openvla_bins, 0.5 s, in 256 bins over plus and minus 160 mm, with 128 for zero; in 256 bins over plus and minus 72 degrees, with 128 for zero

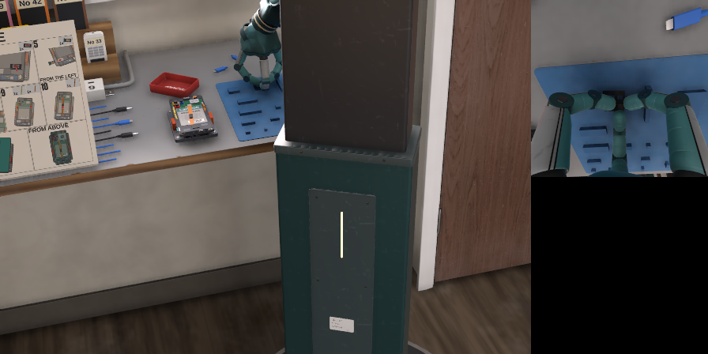R -6 -215 2091, 5 83 55, 93 16 -33, 14, tips 0 -15 136, 13 8 137, -13 8 136. Base. Camera 979, -5 -83 -55

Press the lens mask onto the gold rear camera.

128 128 128 128 128 128 3 128 134 128 124 127 128 132 126 128 128 128 128
